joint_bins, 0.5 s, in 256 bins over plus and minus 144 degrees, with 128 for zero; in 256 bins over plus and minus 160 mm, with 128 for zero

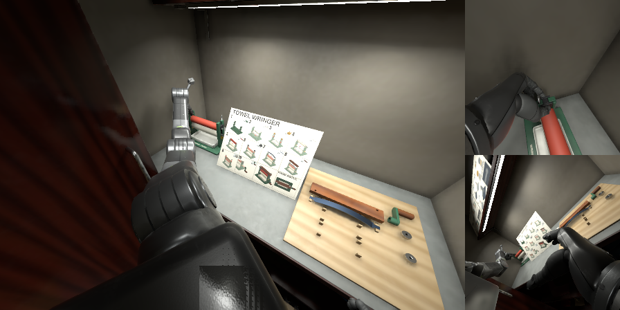R joints -31 12 -2 139 -86 58 -162, 197 -20 182, -28 96 6, 96 27 3, 96, tips 15 -12 123, 21 106 124, 4 106 125, -13 107 122, -28 104 102. L joints 16 62 62 49 2 -63 60, 188 953 174, 50 28 -82, 51 -86 1, 8, tips 16 -30 124, 15 -61 125, 7 -45 62, -10 -42 56, -22 -41 51. Torso joints 387. Base. Head 63 41. Camera 26 79 587, 34 67 -66, 89 -45 0

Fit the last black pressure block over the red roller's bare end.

128 128 128 128 128 128 128 255 128 128 128 128 128 128 128 128 128 128 128 128 128 128 128 128 127 128 128 128 129 128 0 128 128 128 128 128 128 128 128 128 128 128 128 128 128 128 128 128 128 128 128 128
